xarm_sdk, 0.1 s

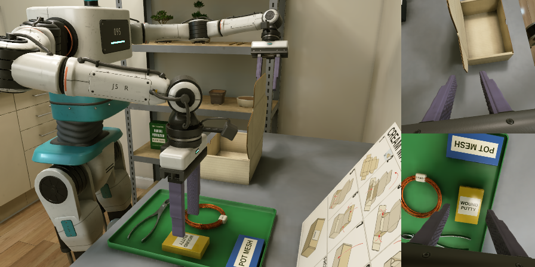R 476 -453 71, -1 0 -100, -13 -99 0, 70. L 617 181 228, -3 -48 -88, -99 12 -3, 45. Base. Camera 626 -1027 454, -19 93 -32, 98 20 -1
right.set_servo_cartesian([475.9, -453.1, 71.3, 179.9, 0.4, -7.6])
right.set_gripper_position(467)
left.set_servo_cartesian([616.6, 181.3, 228.1, -178.0, -28.5, -97.6])
left.set_gripper_position(302)
base.move(0.0, 0.0, 0.0)

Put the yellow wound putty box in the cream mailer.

right.set_servo_cartesian([475.7, -453.3, 65.6, 179.9, 0.3, -7.8])
left.set_servo_cartesian([616.6, 181.1, 228.0, -178.0, -28.5, -97.6])
